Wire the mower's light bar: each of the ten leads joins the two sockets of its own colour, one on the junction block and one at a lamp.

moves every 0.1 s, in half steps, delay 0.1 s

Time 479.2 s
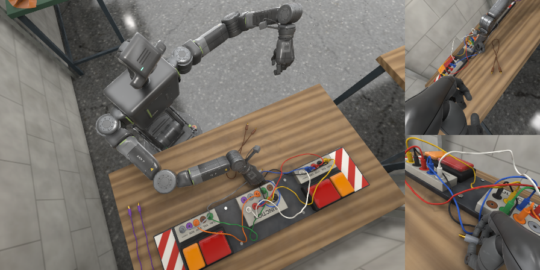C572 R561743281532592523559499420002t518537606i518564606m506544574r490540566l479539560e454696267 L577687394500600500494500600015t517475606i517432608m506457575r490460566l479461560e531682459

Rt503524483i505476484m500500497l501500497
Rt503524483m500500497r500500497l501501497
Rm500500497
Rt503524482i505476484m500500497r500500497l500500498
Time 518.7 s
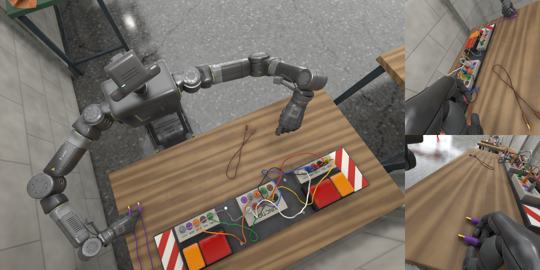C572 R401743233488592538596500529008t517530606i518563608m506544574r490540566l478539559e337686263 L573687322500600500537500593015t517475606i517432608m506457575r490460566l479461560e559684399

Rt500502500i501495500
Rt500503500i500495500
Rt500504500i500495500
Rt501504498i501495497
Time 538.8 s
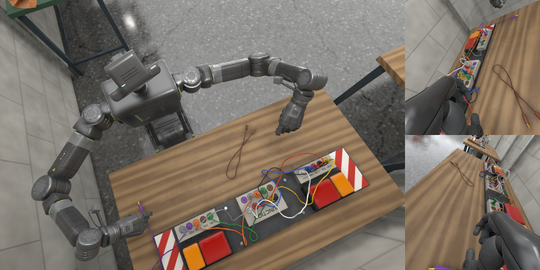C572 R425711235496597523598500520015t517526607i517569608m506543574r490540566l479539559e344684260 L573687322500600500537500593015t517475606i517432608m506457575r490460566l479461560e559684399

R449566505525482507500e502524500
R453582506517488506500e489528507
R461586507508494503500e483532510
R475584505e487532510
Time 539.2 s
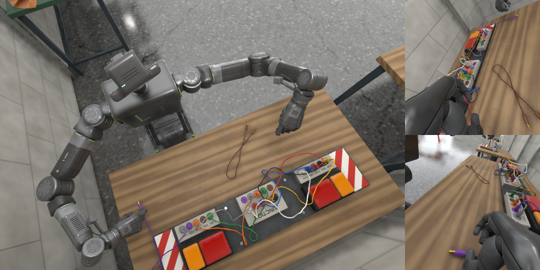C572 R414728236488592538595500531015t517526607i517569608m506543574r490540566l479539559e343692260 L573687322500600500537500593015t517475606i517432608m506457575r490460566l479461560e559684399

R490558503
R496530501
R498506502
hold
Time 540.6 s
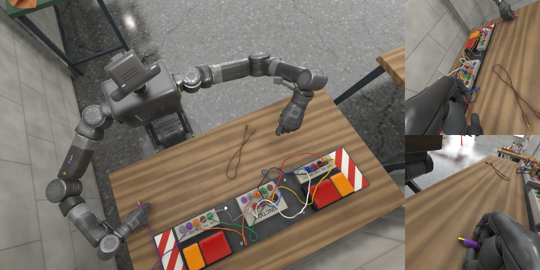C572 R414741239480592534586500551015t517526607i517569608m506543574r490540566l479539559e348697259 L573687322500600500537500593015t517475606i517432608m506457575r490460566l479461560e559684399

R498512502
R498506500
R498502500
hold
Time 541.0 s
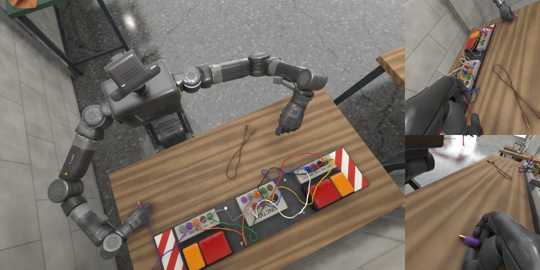C572 R414743239480592534586500551015t517526606i517569608m506543574r490540566l479539559e348698259 L573687322500600500537500593015t517475606i517432608m506457575r490460566l479461560e559684399

Ri500499500
hold
hold
hold
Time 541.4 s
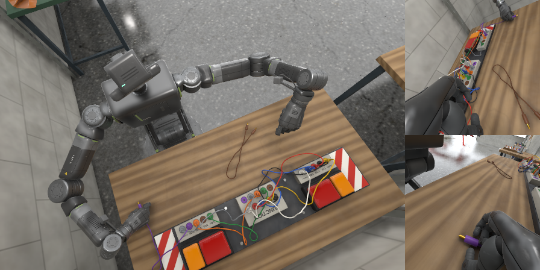C572 R414743239480592534586500551015t517526606i517568608m506543574r490540566l479539559e348698259 L573687322500600500537500593015t517475606i517432608m506457575r490460566l479461560e559684399

Rt500504500i501495500
hold
Rt500504500i500495500
Rt500503500i500495500
Ri500495500
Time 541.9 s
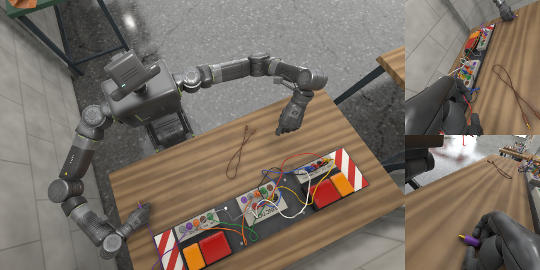C572 R414743239480592534586500551009t518529606i518563608m506543574r490540566l479539559e348698259 L573687322500600500537500593015t517475606i517432608m506457575r490460566l479461560e559684399

Rt500502500i501495500
Rt500503500i501495500
Rt500503500i501495500
Rt500499500i500499500
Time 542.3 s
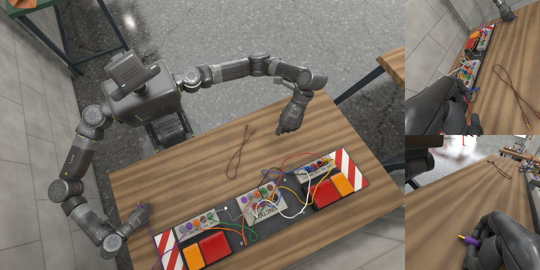C572 R414743239480592534586500551004t518532606i519558608m506543574r490540566l479539559e348698259 L573687322500600500537500593015t517475606i517432608m506457575r490460566l479461560e559684399

Rt501510495i502490494m500500498r500500498l500500499
Rt502521487i504481486m501500497r500500497l500500497
Rt503524485i504479484m501500497
Rt502519489i503483488m500500497r500500497l501501497
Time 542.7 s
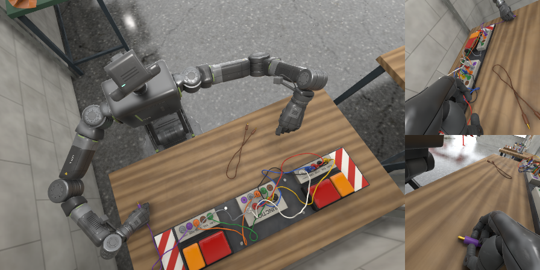C572 R414743239480592534586500551001t518534605i520557607m506543573r490540565l479539558e348698259 L573687322500600500537500593015t517475606i517432608m506457575r490460566l479461560e559684399

Rt502514493i503486492m500500497r500500497
Rt501510495i502489494m500500497l501501498
Rm500500497r500500497l500500498
Rm500500497l500500498
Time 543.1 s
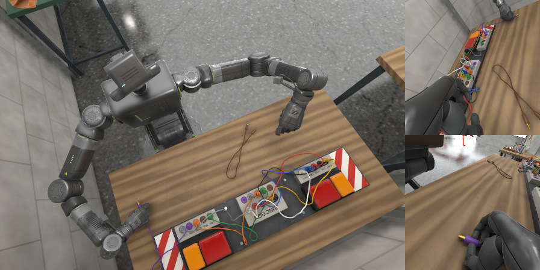C572 R414743239480592534586500551001t518534606i519557607m507543568r490540561l479540554e348698259 L573687322500600500537500593015t517475606i517432608m506457575r490460566l479461560e559684399

R498498502
R498494502m500500497r500501497l500501498
R498486500
R500470500
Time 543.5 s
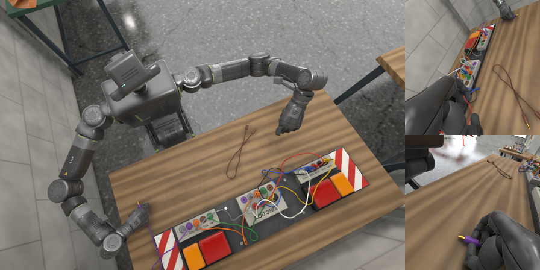C572 R414743239480592534586500551001t518534606i519557607m506543565r490541558l478541552e348698259 L573687322500600500537500593015t517475606i517432608m506457575r490460566l479461560e559684399

R502456500m500501498r500501499l500501499
R508442503e505474495
R516432502e511470491
R530424504494498497500m500501500r500501499e517468490
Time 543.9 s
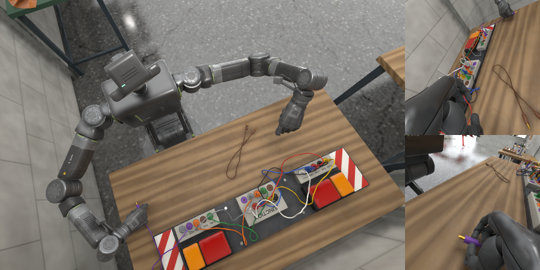C572 R415735239480592534586500551001t518534606i519557607m506544563r490542557l478542551e349695258 L573687322500600500537500593015t517475606i517432608m506457575r490460566l479461560e559684399

R544418506487496492500e522468489
R561414508480492487500e530466488
R572422507474492482500e532466488
R584430509470490480500
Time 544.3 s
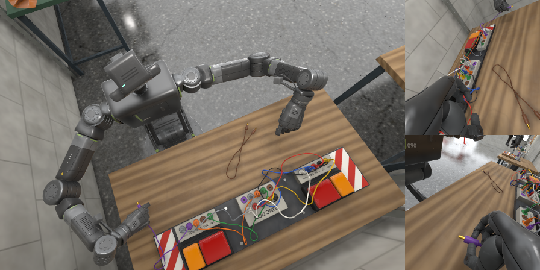C572 R426717240485596523584500554001t518534606i519557607m506545563r490542556l478542551e355686256 L573687322500600500537500593015t517475606i517432608m506457575r490460566l479461560e559684399

R586440509470490480500t501512493i503488492
R589450510471490478500r499501499
R593456510471490476500t501510494i502489493
R593464510471490476500t501513492i503486491e549480492
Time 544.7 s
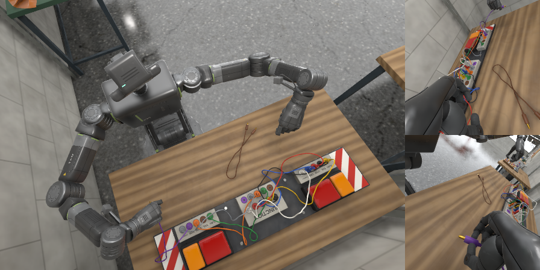C572 R446705241499600502580500560001t518534605i518557607m506545563r490543556l478542551e365682253 L573687322500600500537500593015t517475606i517432608m506457575r490460566l479461560e559684399

R593468510471490476500t502516490i504484489e549480494
R593474510471490476500t502519488i504482487
R593480510471488476500t503521486i505480485
R596484509471490474500t503524484i506478482
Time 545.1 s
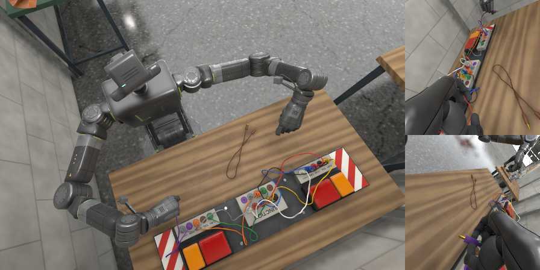C572 R464700242513598484576500565001t518535605i519557607m506545563r489543555l478542551e372679253 L573687322500600500537500593015t517475606i517432608m506457575r490460566l479461560e559684399

R594488508471490474500t503524483i506477481
R594492508471490472500e550504501
R594496508473490472500e550508503
R594500508475490473500e552514505
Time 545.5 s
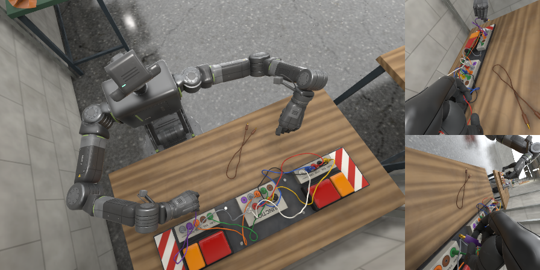C572 R487697243535587466570500571001t519535605i519557607m506545563r489543555l478542551e386680253 L573687322500600500537500593015t517475606i517432608m506457575r490460566l479461560e559684399

R596504509476488471500e554522507
R594508506474488470500
R592512506474490470500
R590518506476490471500
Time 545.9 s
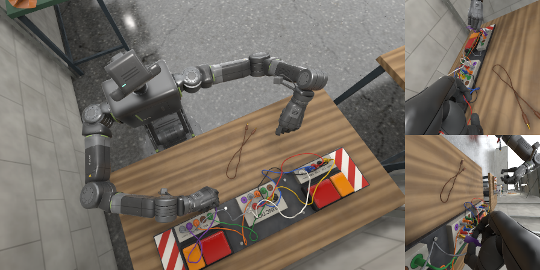C572 R506698244552574456565500576001t519536605i519557607m506545563r489543555l478542551e394683254 L573687322500600500537500593015t517475606i517432608m506457575r490460566l479461560e559684399

R590524508478490471500
R588530508478490469500
R584536505478490469500e555554525
R574546504479492473500
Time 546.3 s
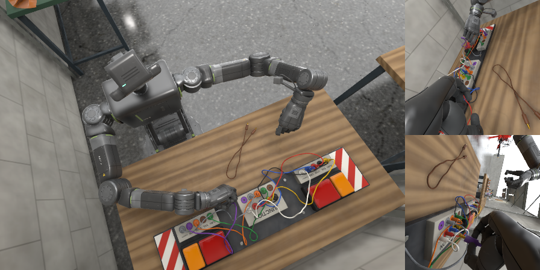C572 R528703246570551450558499581001t519536605i519557607m506545563r489543555l478542551e408695259 L573687322500600500537500593015t517475606i517432608m506457575r490460566l479461560e559684399

R564554504485494478500
R544554504492496487500e538540529
R524552503t502522485i505477482e524522519
R508528501e511506508
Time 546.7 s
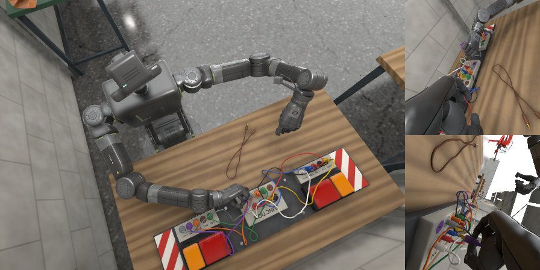C572 R541713246578537449555500584001t519536605i519557607m506545563r489543555l478542551e416703265 L573687322500600500537500593015t517475606i517432608m506457575r490460566l479461560e559684399

R500512502t502519488i505480485m500500499e505504505
Rt501515491i504483488m500501498r500501498l500501499e504500503
Rt500511494i502487492
Rt500509495i502488493r500500499
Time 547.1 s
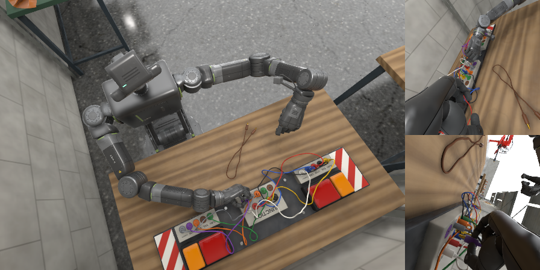C572 R542716246578537449555500583001t518535605i519557607m506545562r489543555l478542550e416704265 L573687322500600500537500593015t517475606i517432608m506457575r490460566l479461560e559684399

Rm500499501r500500501l501499501
hold
R498494502t503510494i494491494r500500501
hold
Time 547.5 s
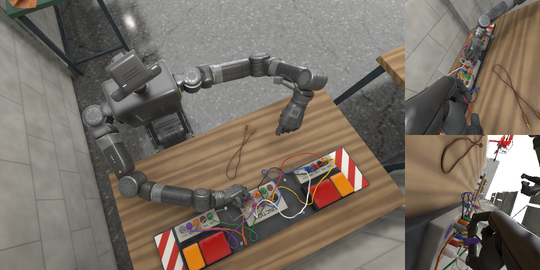C572 R542716246578537449555500584000t515535606i527555607m506545562r490544555l478542550e416704265 L573687322500600500537500593015t517475606i517432608m506457575r490460566l479461560e559684399

hold
hold
hold
hold
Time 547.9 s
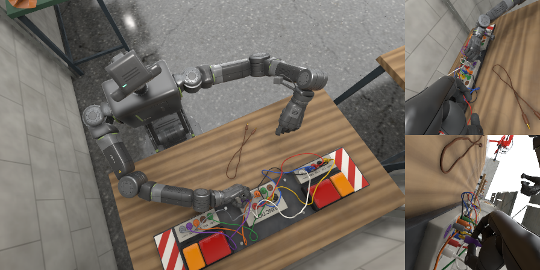C572 R542716246578537449555500584001t518535606i519557607m506545562r490543556l478542551e416704265 L573687322500600500537500593015t517475606i517432608m506457575r490460566l479461560e559684399

R496506501499500496500
R494514501497500494500
R494520501497500492500
R494518501497500492500
